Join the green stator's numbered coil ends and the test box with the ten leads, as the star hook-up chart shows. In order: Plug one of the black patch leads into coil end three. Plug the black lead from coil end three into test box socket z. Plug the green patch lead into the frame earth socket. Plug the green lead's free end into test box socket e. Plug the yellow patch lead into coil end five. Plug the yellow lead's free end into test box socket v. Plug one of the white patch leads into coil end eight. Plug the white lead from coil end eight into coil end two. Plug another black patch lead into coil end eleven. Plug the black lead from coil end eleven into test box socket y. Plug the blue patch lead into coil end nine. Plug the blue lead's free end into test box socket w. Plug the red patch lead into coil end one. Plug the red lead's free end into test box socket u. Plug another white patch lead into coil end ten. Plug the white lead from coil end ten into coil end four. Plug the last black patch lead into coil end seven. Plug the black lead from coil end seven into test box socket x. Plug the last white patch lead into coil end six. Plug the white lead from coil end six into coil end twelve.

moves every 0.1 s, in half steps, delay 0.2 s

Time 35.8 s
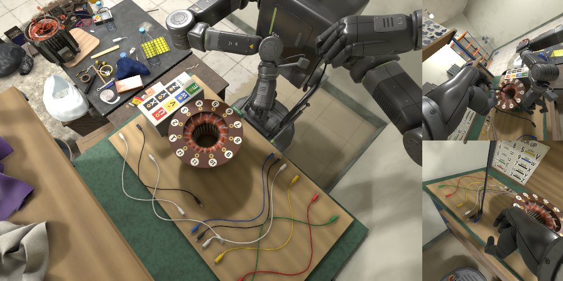C568 R546671338530594483453500412014t517526607i517568608m506544574r490540566l478539560e471634402 L554591327467594508592534478000t518458606i519449607m507455563r490457556l478458551e624618291

hold
hold
hold
hold
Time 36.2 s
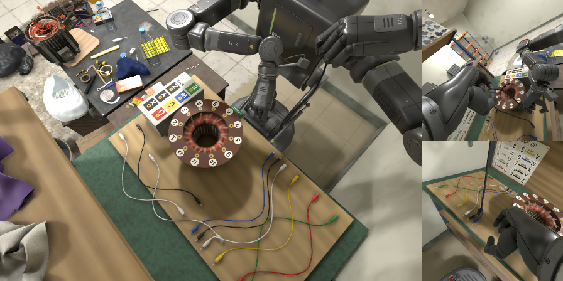C568 R546671338530594483453500412014t517526607i517568608m506544574r490540566l478539560e471634402 L554591327467594508592534478000t518458606i519449607m507455563r490457556l478458551e624618291

hold
hold
hold
hold
